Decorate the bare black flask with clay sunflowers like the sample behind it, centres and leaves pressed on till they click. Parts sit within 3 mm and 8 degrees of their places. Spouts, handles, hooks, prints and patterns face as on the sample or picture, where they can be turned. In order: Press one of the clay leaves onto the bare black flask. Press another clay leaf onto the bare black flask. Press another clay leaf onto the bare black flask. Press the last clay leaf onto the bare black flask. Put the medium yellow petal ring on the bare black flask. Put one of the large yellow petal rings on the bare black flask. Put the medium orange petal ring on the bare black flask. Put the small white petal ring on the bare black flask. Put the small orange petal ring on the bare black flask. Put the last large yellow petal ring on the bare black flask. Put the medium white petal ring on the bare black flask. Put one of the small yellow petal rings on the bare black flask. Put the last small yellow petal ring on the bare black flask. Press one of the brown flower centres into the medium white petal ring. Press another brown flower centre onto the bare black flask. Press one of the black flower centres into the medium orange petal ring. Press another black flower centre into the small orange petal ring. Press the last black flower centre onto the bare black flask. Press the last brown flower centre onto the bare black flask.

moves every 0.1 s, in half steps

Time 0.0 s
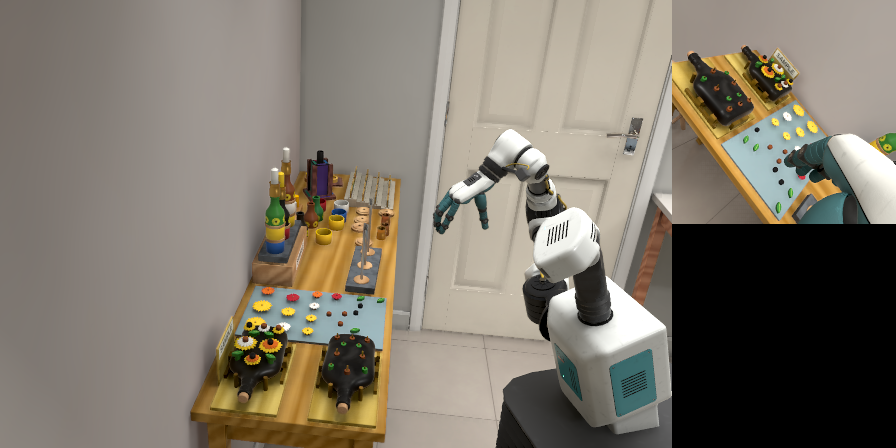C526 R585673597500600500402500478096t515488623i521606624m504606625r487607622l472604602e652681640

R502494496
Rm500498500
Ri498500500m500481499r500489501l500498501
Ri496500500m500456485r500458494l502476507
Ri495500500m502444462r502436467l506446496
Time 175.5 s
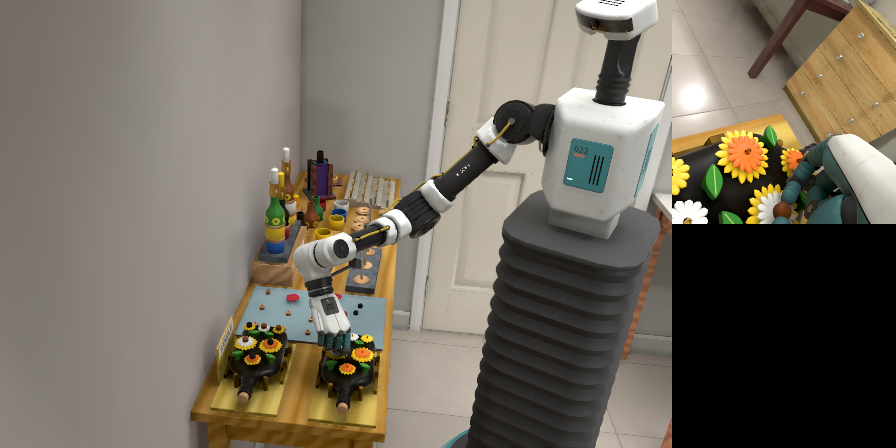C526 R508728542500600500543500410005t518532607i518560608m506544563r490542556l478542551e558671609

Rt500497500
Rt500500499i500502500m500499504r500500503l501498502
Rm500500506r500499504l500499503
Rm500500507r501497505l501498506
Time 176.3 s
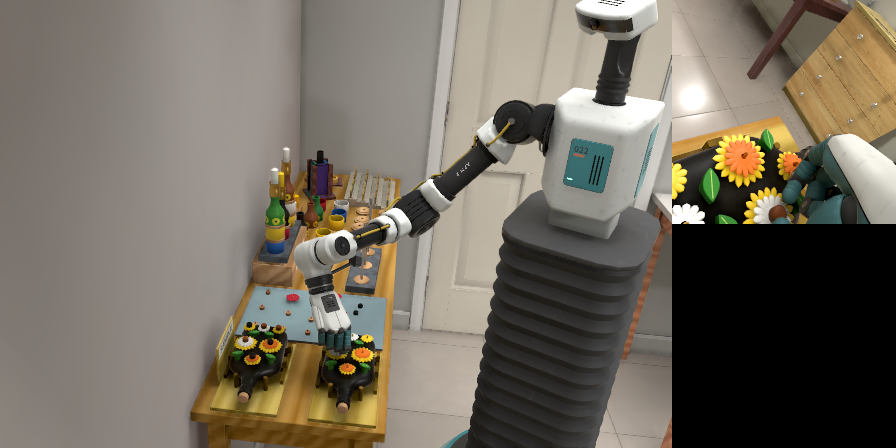C526 R508726541500600500543500410005t517532606i518561608m506544573r490540564l479540558e558670610

Rt501502500i501495500
Ri501495500
R502500500t500502500i501495500
R502502500t499503500i500495499
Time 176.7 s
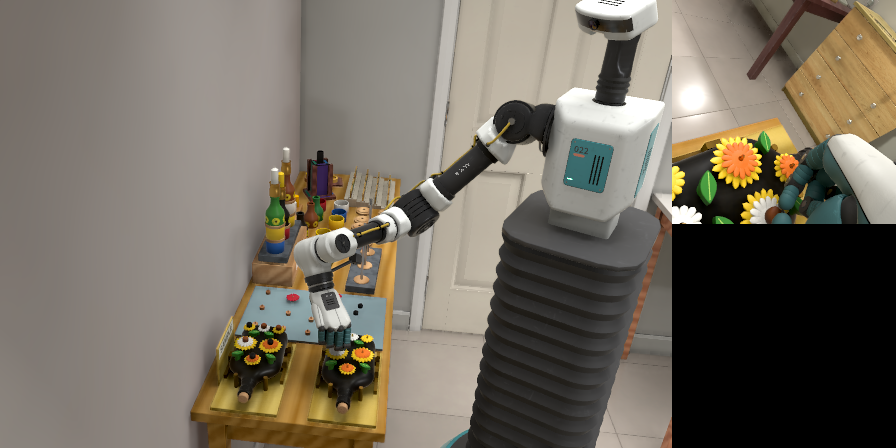C526 R508724541500600500543500410000t518536606i519555608m506544574r490540566l479539559e557670610

R502504500t500503500
R502506500t500503500
R504512500t500504500i500499500
R504518500
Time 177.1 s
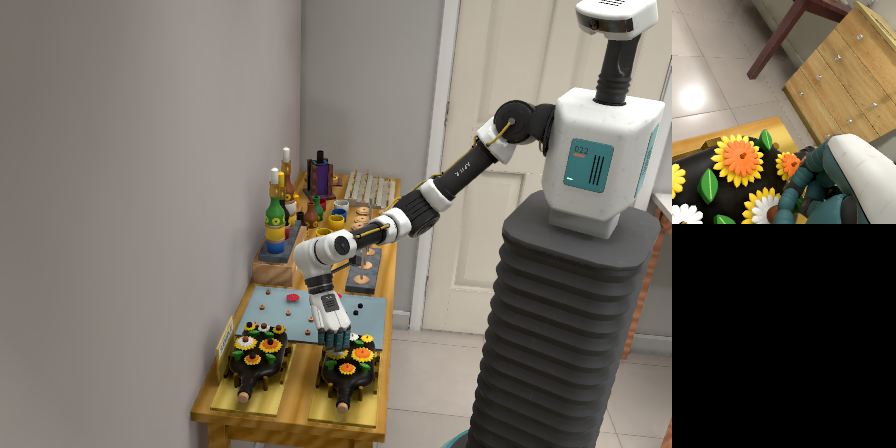C526 R508726541500600500543500410000t517539606i519551607m506544574r490540566l479539559e558670609

R504526502t500503501
R504532502t500503501
R504532502
Rt501502502
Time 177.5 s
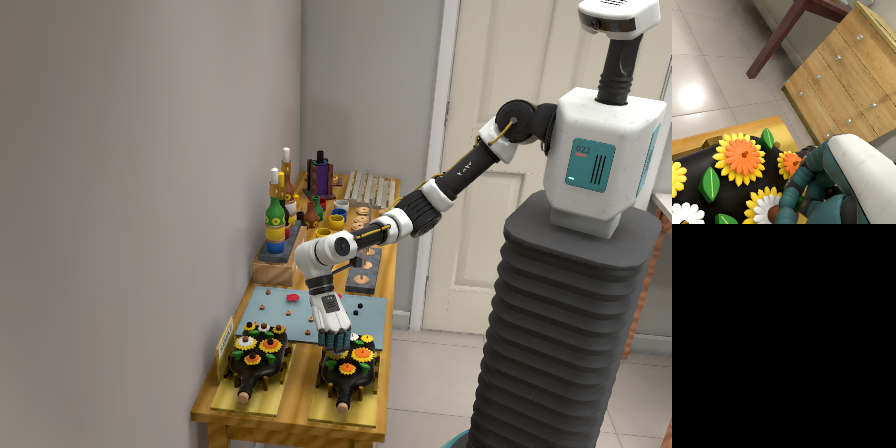C526 R508726541499600499543500410000t517541604i519552606m506544574r490540566l479539559e558670608

hold
Rt500496502i499501502
Rt501502500i500497500m500500499r500501499l500500499
R504516502t501501500i500499500
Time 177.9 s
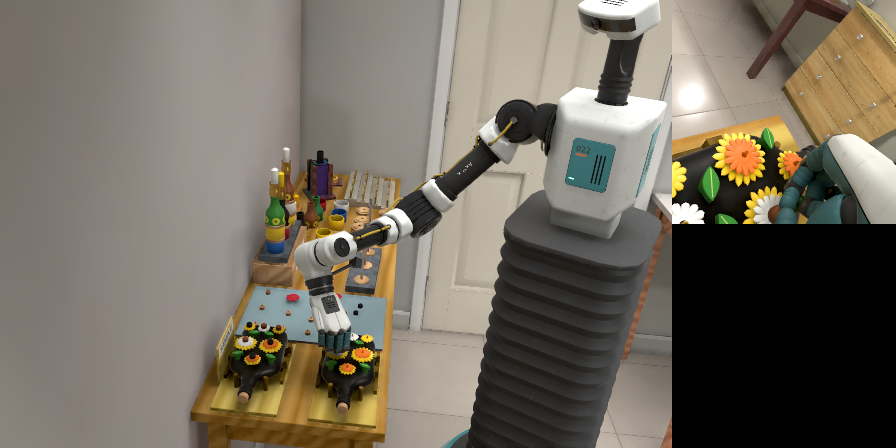C526 R508727541499600499544500410000t517540603i520551605m506544574r490540566l479539559e558670608

R504494504t500497503i499505503l501500500
R502480506t500491504i498512503m500500501r500500501l500500501
R504472510t500489503i498514503
R506474520
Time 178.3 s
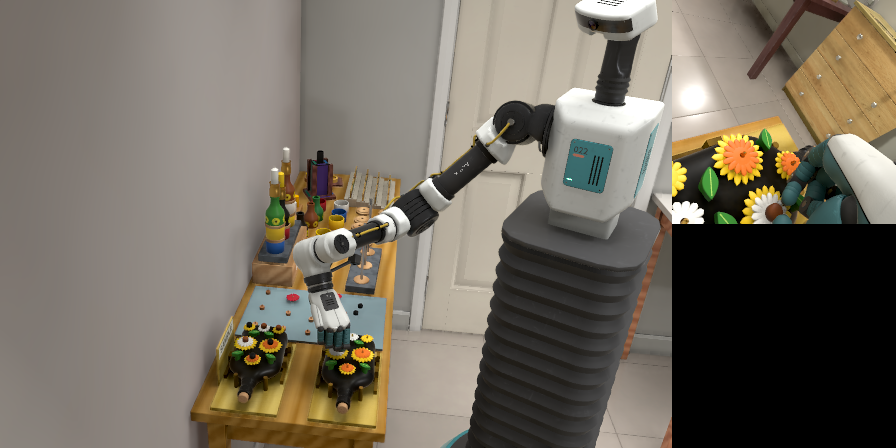C526 R507724542500600500543500410005t517532606i518561607m506544574r490540566l479539559e557670611

R509484536
R507492554i500501500
R507498570
R507504584
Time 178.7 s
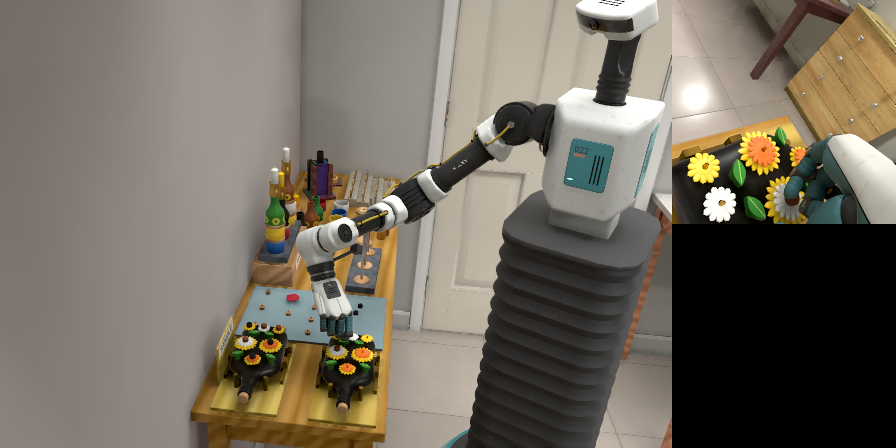C526 R509722550500600500543500410011t517529607i518566608m506544574r490540566l478539560e556666623

R506512594
R508518598
R508522598
R508528594
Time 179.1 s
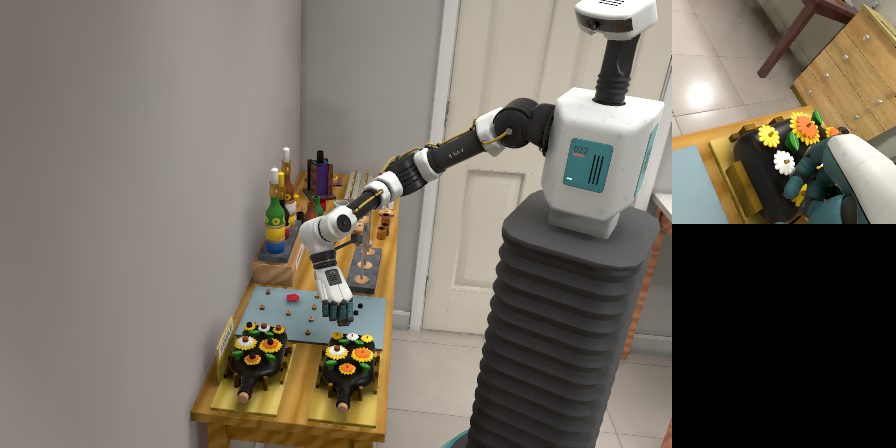C526 R510726569500600500543500410011t517529607i518566608m506544574r490540566l478539560e554654642

R506534588
R507538576
R505540562
R505540544
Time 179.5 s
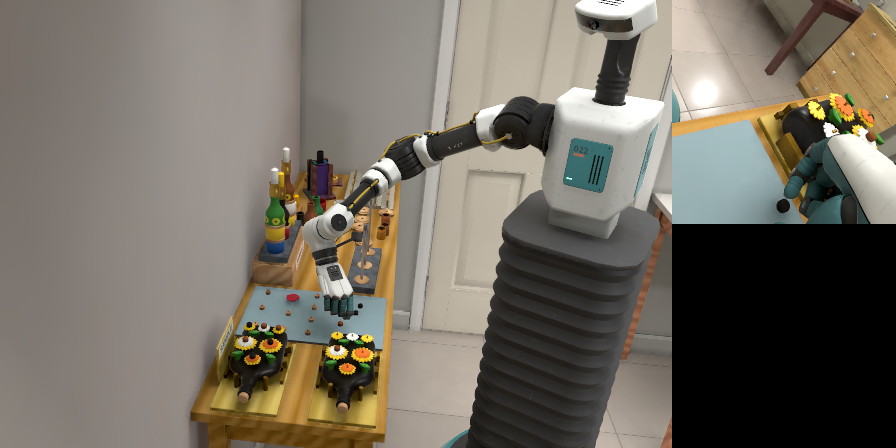C526 R511734588500600500543500410011t517529607i518566608m506544574r490540566l478539560e554648649

R506538528
R504532514
R502526506
R502518500
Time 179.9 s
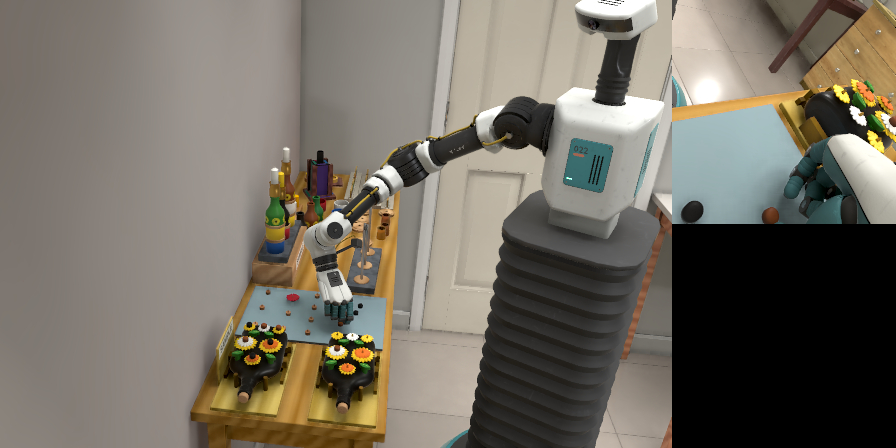C526 R511742592500600500543500410011t517529607i518566608m506544574r490540566l478539560e557653648

hold
hold
hold
hold
R502508498
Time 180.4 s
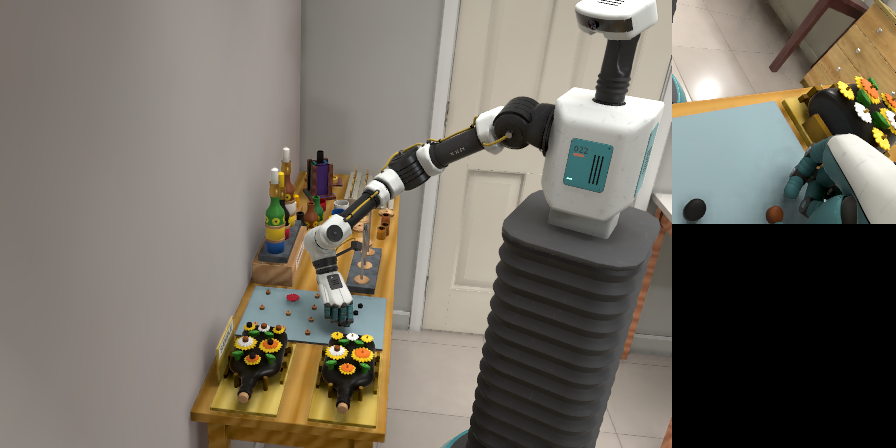C526 R511743592500600500543500410011t517529607i518566608m506544574r490540566l478539560e557654647

R502518498
R502520498
R502512498
R502504498
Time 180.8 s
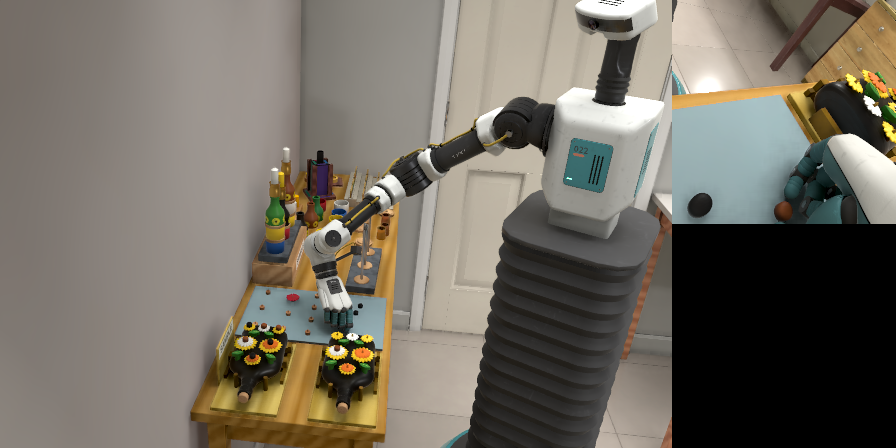C526 R511746592500600500543500410011t517529607i518565608m506544574r490540566l478539560e559658644

hold
Rt500505500i500496501
hold
Ri500496501
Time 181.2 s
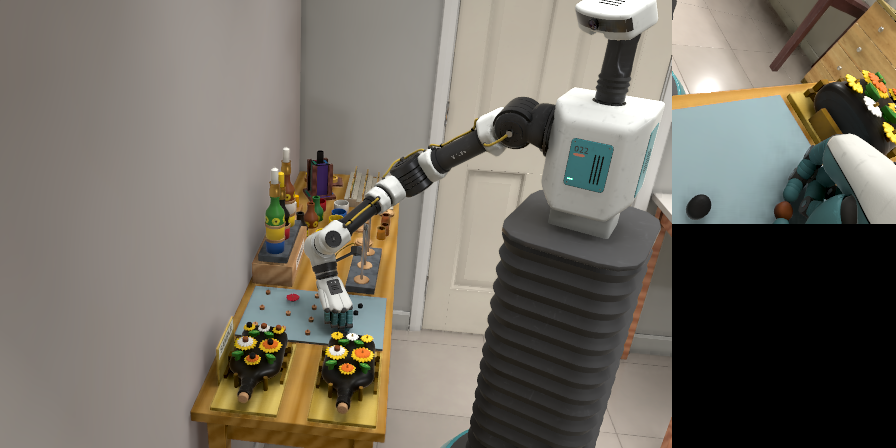C526 R511747591500600500543500410007t517532606i518562608m506544574r490540566l478539560e559658644

Ri500495500
Rt500502500
Rt500499500i500499500
Rt500500499i500499499m500500499r500500499l501500499
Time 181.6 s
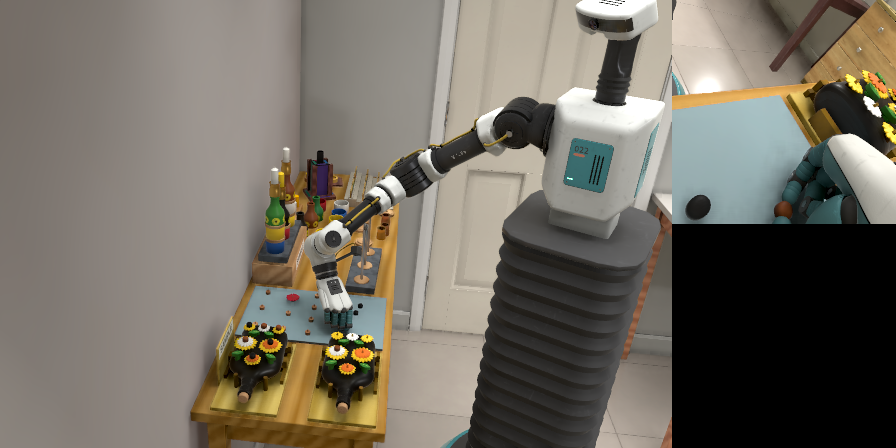C526 R511747591500600500543500410004t517533607i518560608m506544574r490540566l478539560e559658644

Rt501502498i501497498m500500497r500500497l501500497
hold
Rt501504498i501496499m500500497r500500497
R502496500t500503499m500500497r500500497l501500498
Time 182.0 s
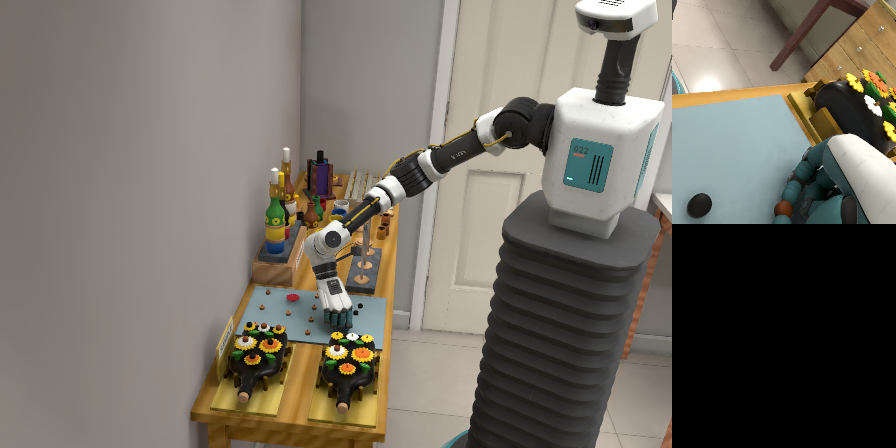C526 R511747592500600500543500410003t518534605i519559607m507544571r490540563l479539557e559658644

R502490500m500500497l501501498
R502482500t500503499i500496499m500500497r500500497l500500498
R504470492t500504499m500500497r500500497l500500498
R506458484m500500497l500500498
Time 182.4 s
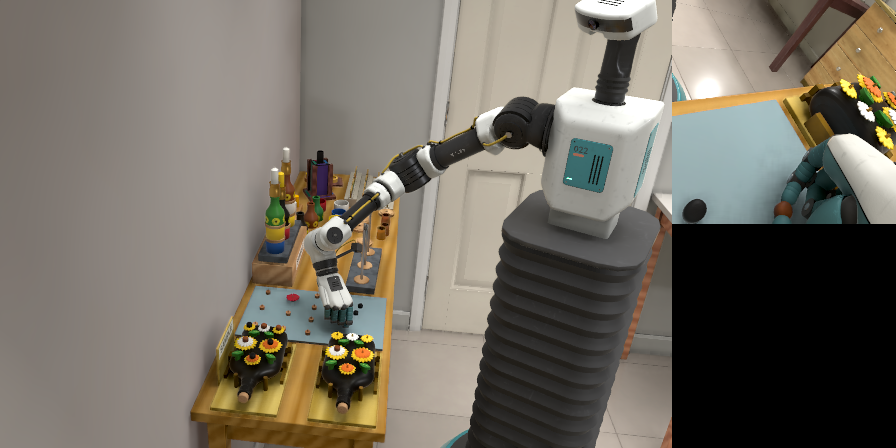C526 R512743591500600500543500410003t518534606i518559607m507544567r490540559l479540554e558655646

R512448472i501495498m500500497r500501497l500501498
R519440460
R525434444m500501498l500501498
R531434431
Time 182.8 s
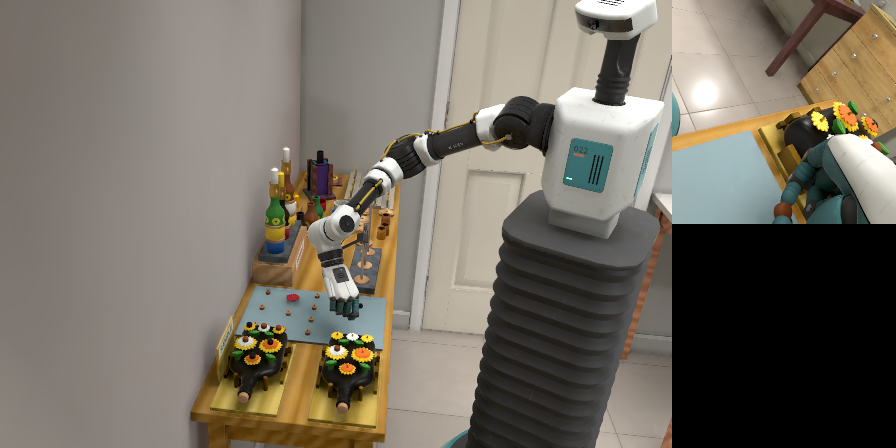C526 R515731582499600500543500410003t517534606i518558608m507544564r490541557l478541552e555647650

R535440419m500501498r499501499l500501499
R538446413
R536460415
R531476423r500502499
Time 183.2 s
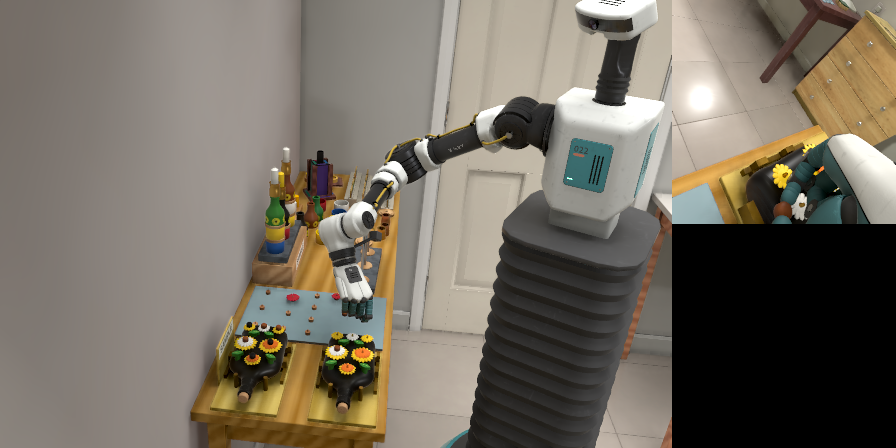C526 R521723568500600500543500410003t517534606i518558608m507545562r490542556l478542551e555650648

R529490435
R523498448
R517506466
R510512478
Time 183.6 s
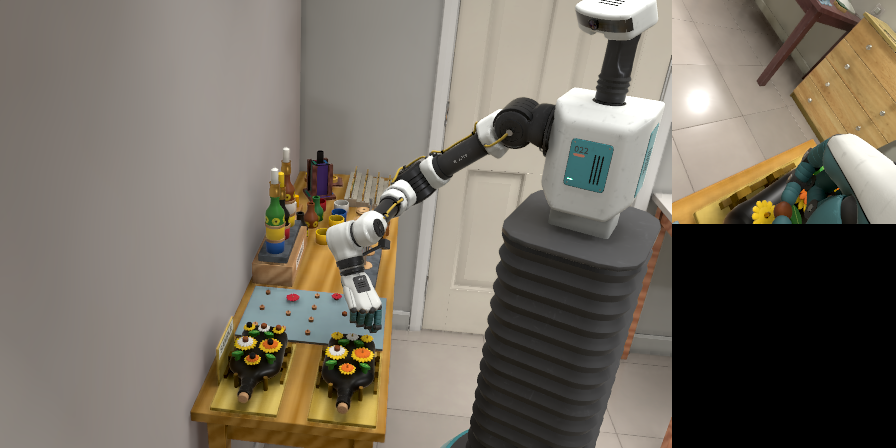C526 R526723556500600500543500410003t517534606i518558608m507545562r490543556l478542551e560662640

R506514490
R502512496
hold
R502500500
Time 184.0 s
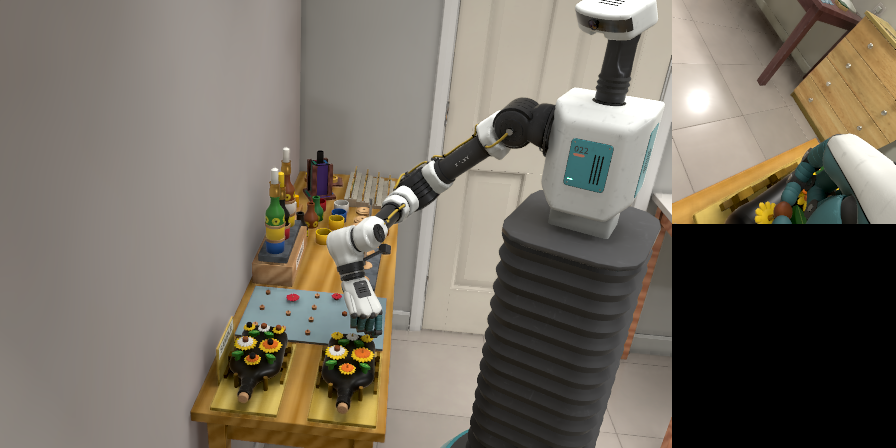C526 R526725556500600500543500410003t517534606i518558608m507545562r490543556l478542551e562666638

R502498500
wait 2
R500504498
R500510496
R500510496
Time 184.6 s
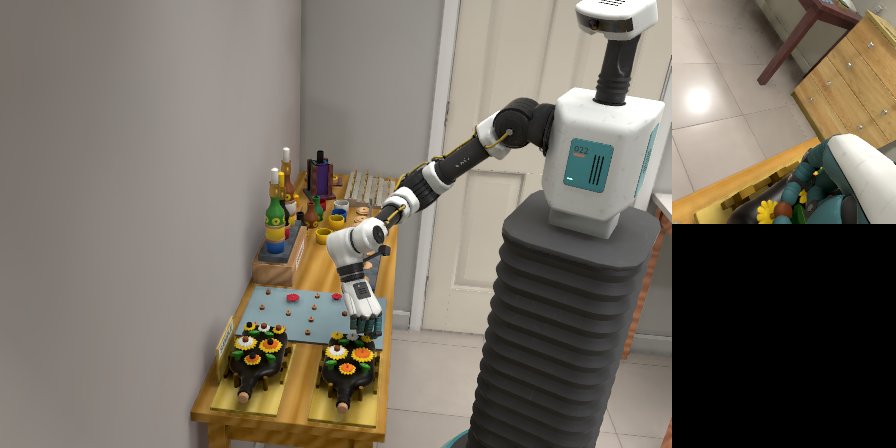C526 R526726556500600500543500410003t517534606i518558608m507545562r490543556l478542551e563666637

R500508498
R500508500
R502510500
hold
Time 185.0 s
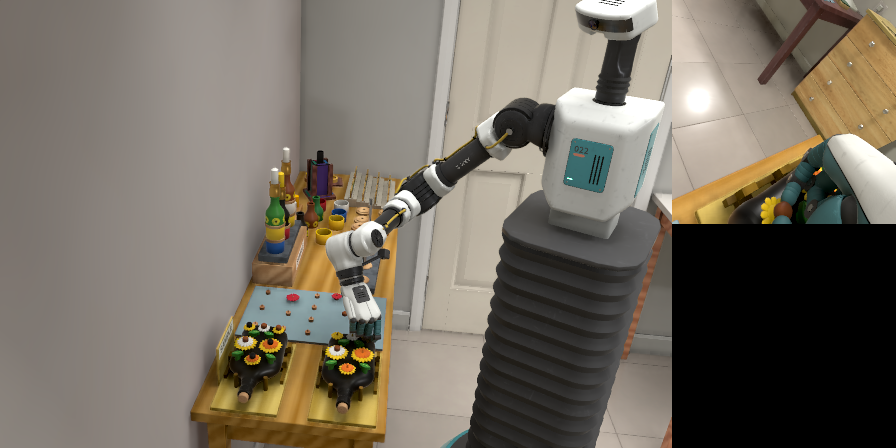C526 R526728555500600500543500410003t517534606i518558608m507545562r490543556l478542551e564668636

hold
R502498498
hold
hold
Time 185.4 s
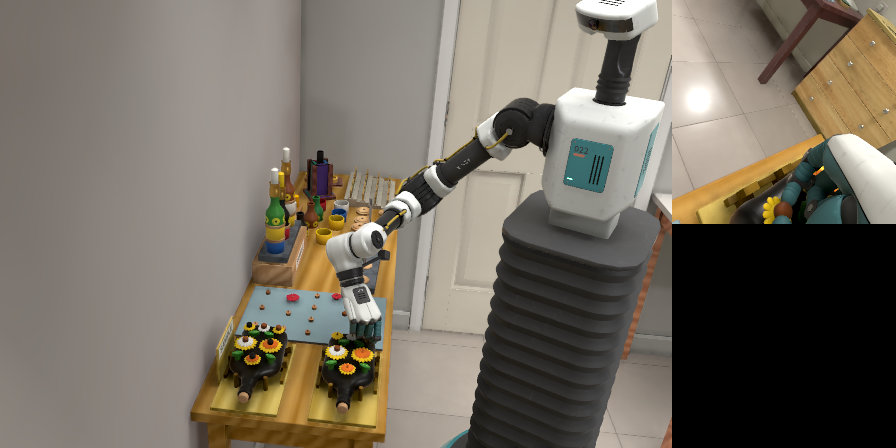C526 R526729555500600500543500410003t517534606i518558608m507545562r490543556l478542551e564668635

Rt500502499i500498499
Rt500501500i500499500
Rt500498500i500502500
Rt500496501i500504500
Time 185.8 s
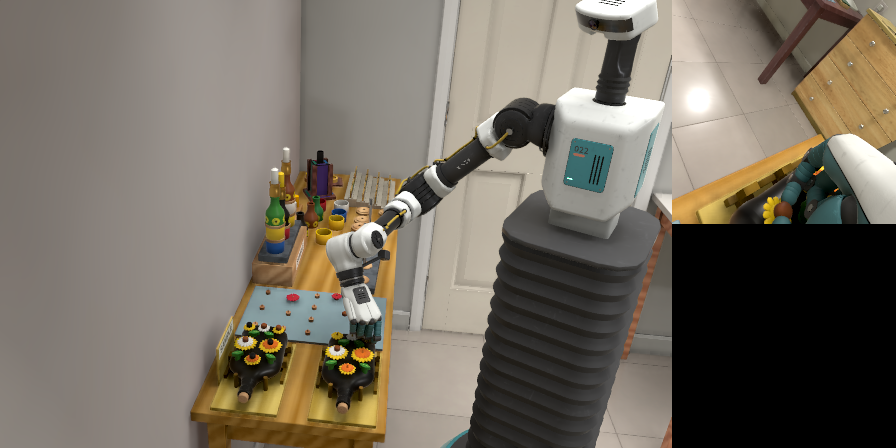C526 R526729555500600500543500410004t517533607i518559608m507545562r490543556l478542551e564668635

hold
Rt500498500
Rt500500499i499502500m500499505r500498504l501498502
Rm500498507r500499503l501498505
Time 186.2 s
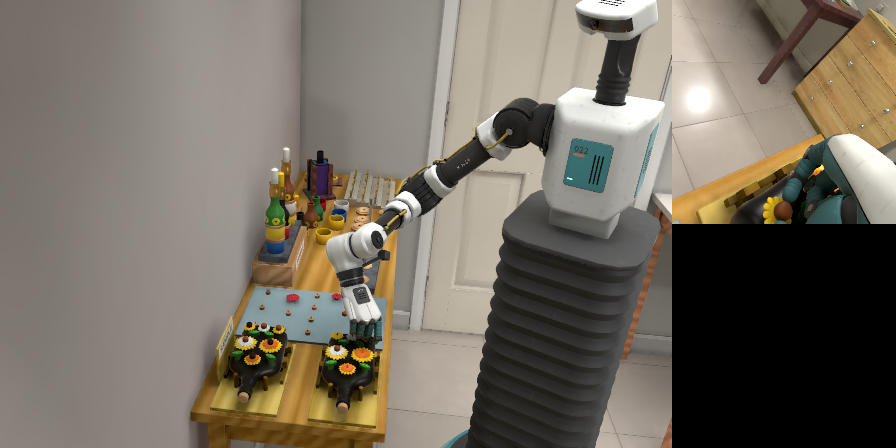C526 R526729555500600500543500410009t517530607i518563608m507545563r490543556l478541551e564668635

R502492500m500498508r500498507l500499504
R502484500m500500506r500499504l500499503
R502480498t500505500i501495500m500501505r500498506l500499505
R502480498r500499504
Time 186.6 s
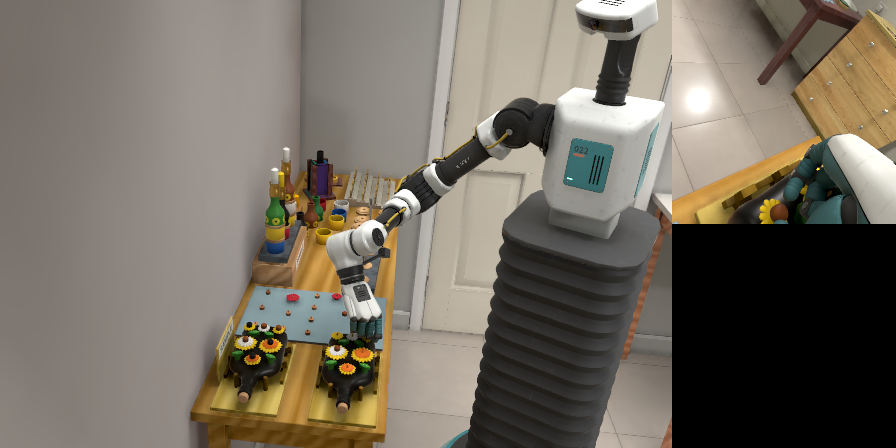C526 R526728555500600500543500410009t517530606i518564608m507543572r490541562l478539556e563667636

R504486498i501495500
Ri500495500
R502498500t500501500i500495500
R500502500t500497500i500495500
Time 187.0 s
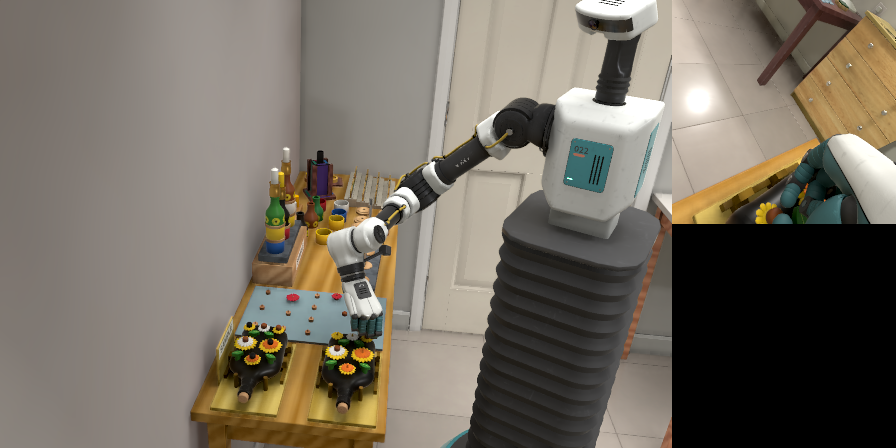C526 R526726555500600500543500410000t517535606i518557608m507544574r490540566l478539560e563666637

R502504500t500496500i501495500
R502506498t500501499i500498499
R502510498t501508497i501495496m500500498r500500498l501501498
R500518500t500504500i500499500m499500500r500500501l501500500
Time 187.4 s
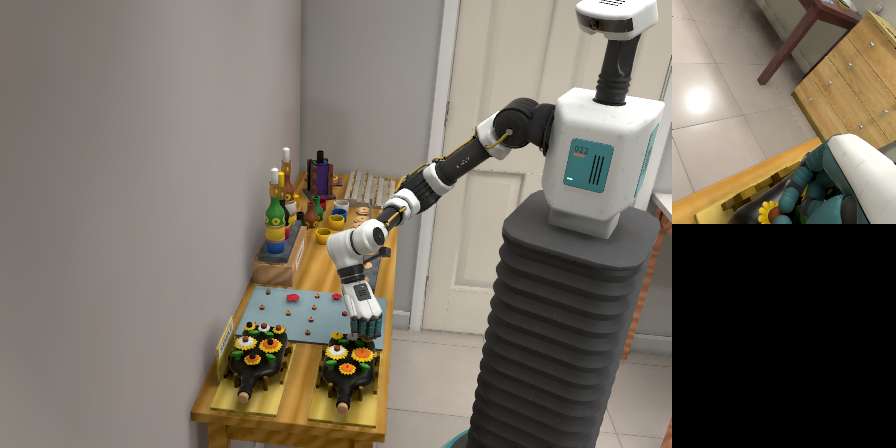C526 R526727555500600500543500410000t518535605i519551606m507544574r490540566l478539559e563667636

R500524500t500503502
R498530502t500501503r500500501
R498534502m500500501
R498534502502500498500
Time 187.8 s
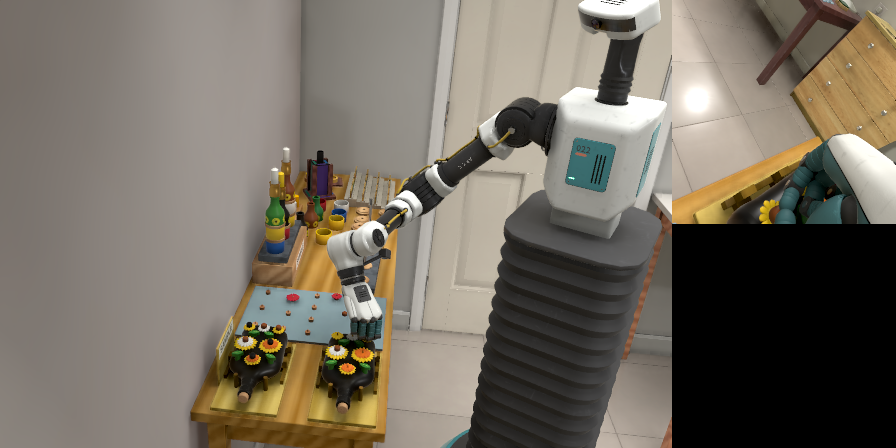C526 R526728555499600499544500410000t518538603i520551604m506544574r490540566l479539560e564668635

hold
Ri499504504
Rt500498504
R500528502t500499503i499502503
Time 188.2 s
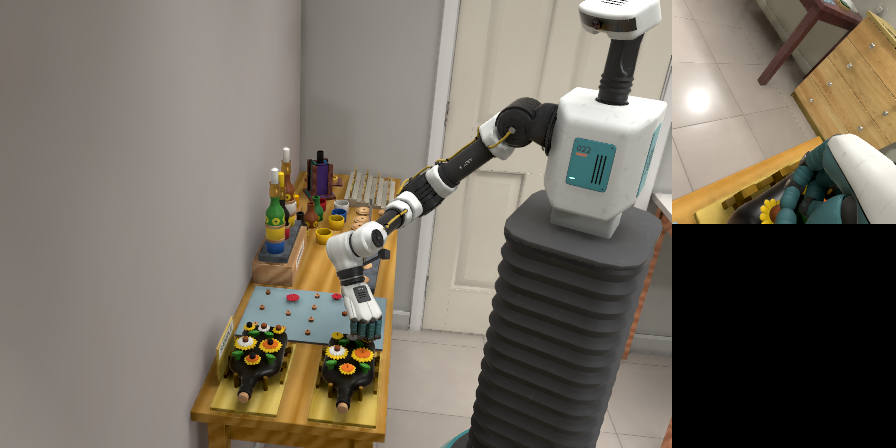C526 R526728555500600499544500410000t518539602i520551603m506544574r490540566l479539560e564669634

R502506502t500496504i499504504
R502484502t500493505i498510505
R502476502500502500500t500490504i498513504
R502474502500506500500t499491503i498512502
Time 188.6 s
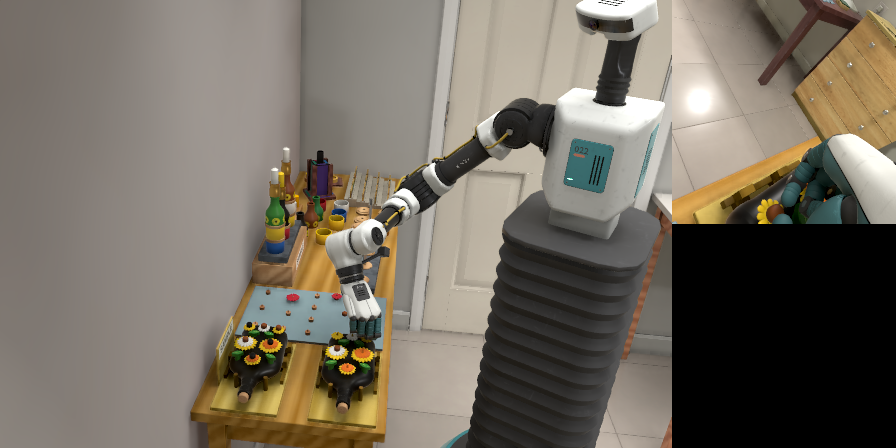C526 R526726555500600500543500410004t518533606i518560607m506544574r490540566l479539560e562666637

R502480506500512500500t500496501i499506501
R496484508500518500500
R492486514500524500500
R488488516500530500500
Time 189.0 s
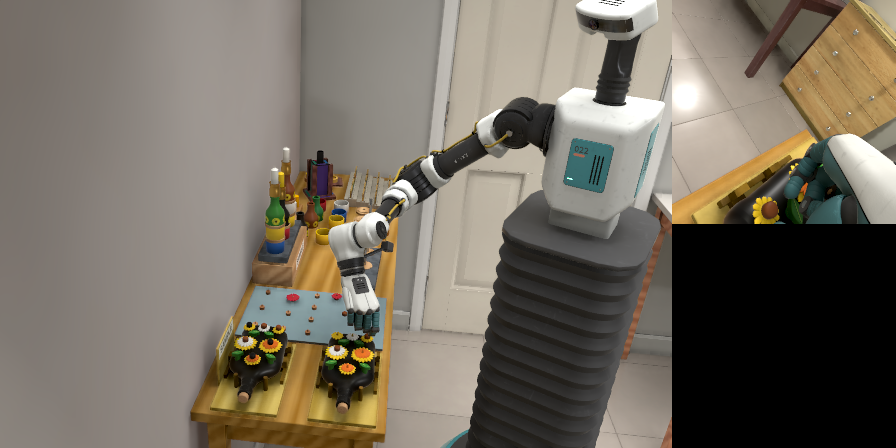C526 R525723557500600500532500405011t518529607i517566608m506544574r490540566l479539560e561661642

R486490518500536500500
R484492518500540500500
R484492520500540502500
R486494520500540502500
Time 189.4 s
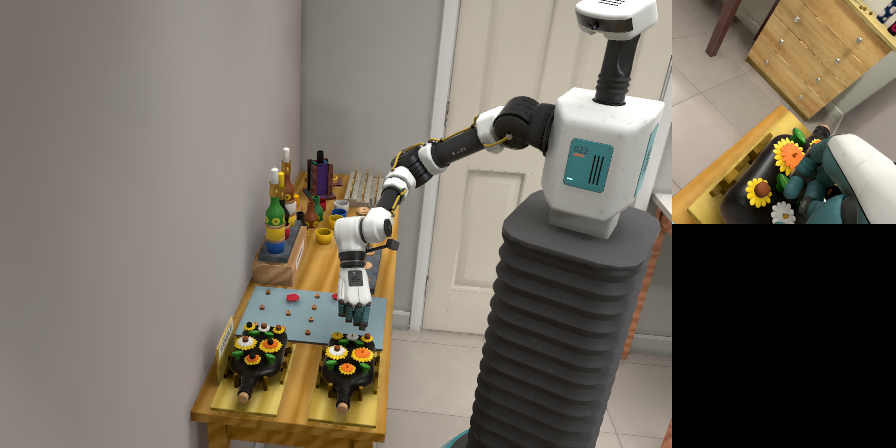C526 R522722561500600500510500401011t518529607i517566608m506544574r490540566l479539560e559653650

R486498520500540500500
R484500518500540500500
R484502520500540500500
R484506520500540500500
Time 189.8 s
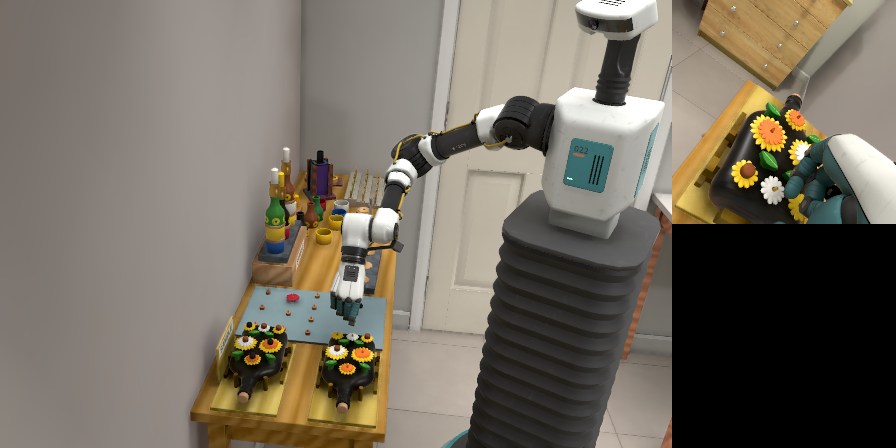C526 R518722566500600500479500402011t518529607i517566608m506544574r490540566l479539560e560648655

R486508520500540500500
R486512520500542500500
R486516520500542500500
R484520520500540500500
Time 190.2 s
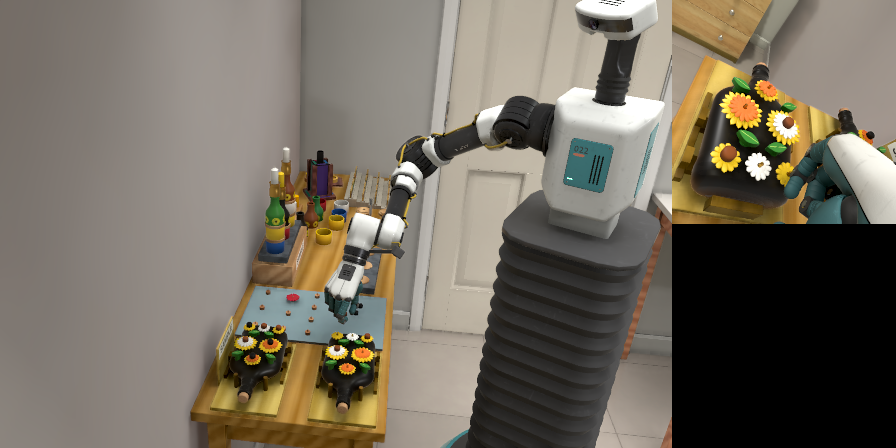C526 R515725570500600499452500412011t518529607i517566608m506544574r490540566l479539560e565651657

R484522520502540500500
R484526520502540500500
R484532518500538502500
R486536516500534502500
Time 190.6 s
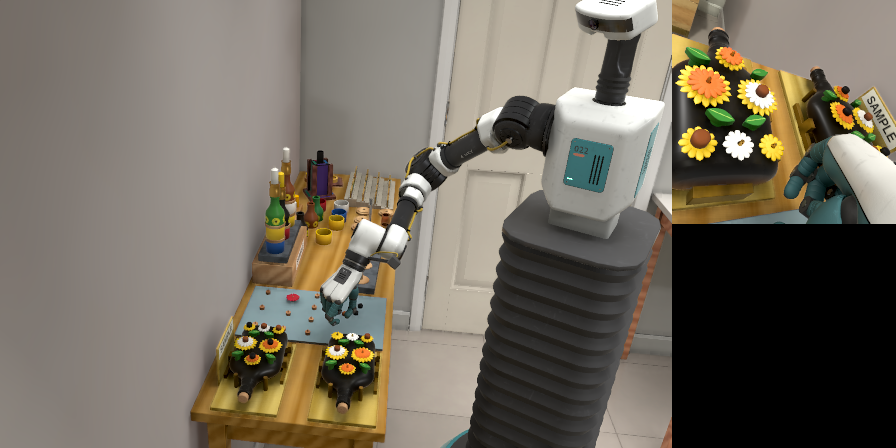C526 R511730574500600500430500428011t518529607i517566608m506544574r490540566l479539560e572660656

R488538512502528500500
R492536510502524500500
R494534506500516500500
R498532504500510502500
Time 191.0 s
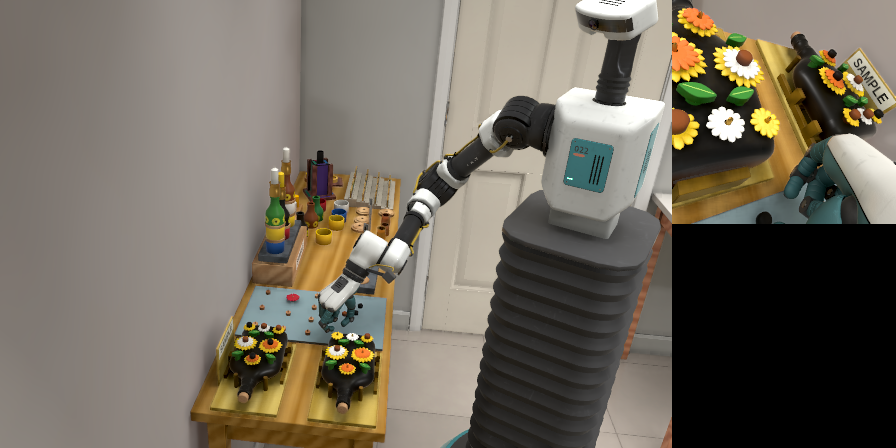C526 R509738577501600500419500441011t518529607i517566608m506544574r490540566l479539560e578668651

R500526500
R502520498
R500510498
hold
